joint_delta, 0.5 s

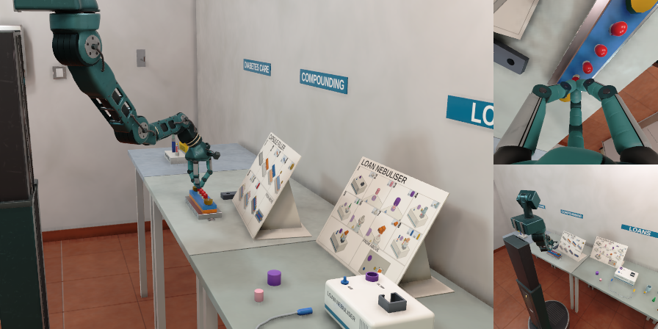R joints -48 34 59 -29 -63 -132, 474 363 84, 2 1 -100, -99 -11 -2, 0, tips 0 -7 152, 7 4 153, -7 4 153. Torso joints 814. Base. Camera 89 -1678 655, 26 94 -23, 96 -27 0

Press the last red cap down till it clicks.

R501501493503498498500t500507498i491495495m508495496 T499 B500500500
